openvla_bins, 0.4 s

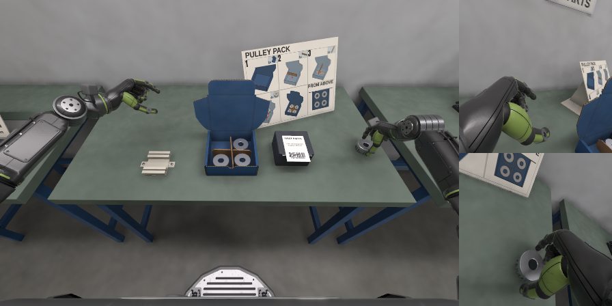R 521 -33 723, 0 61 79, 26 -76 59, 48, tips 15 4 124, 15 90 125, 6 44 74, -10 40 66, -21 39 59. L -245 -172 623, 76 19 62, 1 95 -31, 39, tips 15 -9 124, 15 -84 125, 6 -43 74, -10 -40 66, -21 -39 60. Base. Head 0 52. Camera 579, 0 -62 -78

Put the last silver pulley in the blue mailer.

128 128 128 128 128 128 52 129 141 127 129 114 127 128 128 126 128 128 126 128 128 126 128 128 128 128 128 128 104 128 128 128 128 128 128 128 128 128 128 128 128 128 128 128 128 128 128 128 128
